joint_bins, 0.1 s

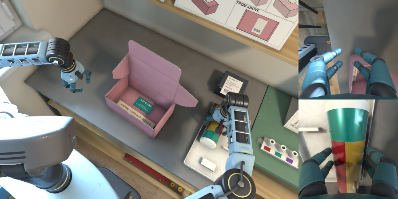R joints 87 39 -93 64 -90 84 112, 588 -287 46, 0 0 -100, -6 100 0, 77, tips 18 -46 131, 19 47 131, -19 45 131, -19 -46 131. L joints 112 81 -94 137 -81 95 56, 356 268 176, 14 0 -99, 99 1 14, 29, tips 19 22 131, 19 -23 131, -19 -22 131, -19 22 131. Torso joints 603. Base. Camera 89 -206 940, 42 23 -88, 56 -83 5

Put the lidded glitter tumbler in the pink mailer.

128 128 128 128 128 128 128 153 128 130 128 128 126 128 128 126 128 128 130 128 128 128 128 128 128 128 128 66 128 128 128 128 128 128 128 128 128 128 128 128 128 128 128 128
